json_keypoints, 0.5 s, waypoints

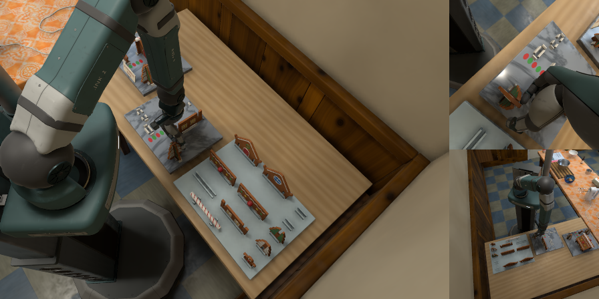R 281 238 83, 37 -48 -80, -50 62 -60, 18, tips 17 14 125, 20 49 107, 6 44 68. Base. Camera 340 -249 998, 10 45 -89, 100 -5 8
{"arm": {"points": [237.2, 295.3, 178.4, 291.0, 226.0, 94.3, 271.9, 249.6, 71.3], "thumb": [16.7, 13.6, 124.8], "index": [19.6, 49.4, 106.7], "middle": [6.4, 43.8, 68.1]}, "base": [0.0, 0.0, 0.000]}

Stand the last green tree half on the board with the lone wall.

{"arm": {"points": [285.8, 268.7, 234.8, 324.2, 187.7, 152.2, 309.0, 218.5, 126.2], "thumb": [15.0, 7.9, 124.1], "index": [19.4, 49.7, 106.7], "middle": [6.2, 43.8, 68.7]}}
